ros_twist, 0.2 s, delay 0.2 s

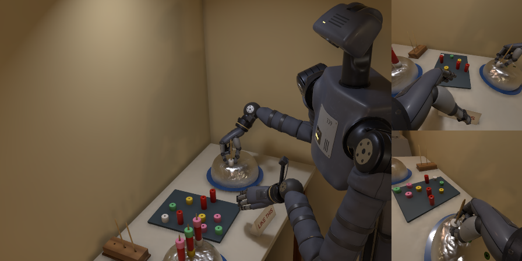R 315 -480 910, 3 41 -91, 100 -7 0, 10, tips 15 29 124, 16 63 125, 6 44 68, -10 42 61, -22 40 55. L 271 -198 926, -15 -65 -75, -98 22 0, 96, tips 15 12 123, 21 -106 124, 4 -106 125, -13 -107 122, -28 -104 102. Camera 559 1065 1907, -6 -88 -48, -99 11 -7

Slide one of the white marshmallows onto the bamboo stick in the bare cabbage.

right_twist: {linear: {x: 0.002, y: -0.001, z: -0.008}, angular: {x: 0.00, y: 0.00, z: 0.00}}
right_gripper: {position: 0.007}
right_thumb: {thumb_x: -0.006, thumb_y: -0.014, thumb_z: 0.008}
right_index: {index_x: -0.003, index_y: 0.018, index_z: 0.005}
right_middle: {middle_x: 0.000, middle_y: 0.000, middle_z: 0.000}
right_ring: {ring_x: 0.000, ring_y: 0.000, ring_z: 0.000}
right_little: {little_x: 0.000, little_y: 0.000, little_z: 0.000}
left_twist: {linear: {x: 0.000, y: 0.000, z: 0.000}, angular: {x: 0.00, y: 0.00, z: 0.00}}
left_gripper: {position: 0.096}
left_thumb: {thumb_x: 0.000, thumb_y: 0.000, thumb_z: 0.000}
left_index: {index_x: 0.000, index_y: 0.000, index_z: 0.000}
left_middle: {middle_x: 0.000, middle_y: 0.000, middle_z: 0.000}
left_ring: {ring_x: 0.000, ring_y: 0.000, ring_z: 0.000}
left_little: {little_x: 0.000, little_y: 0.000, little_z: 0.000}
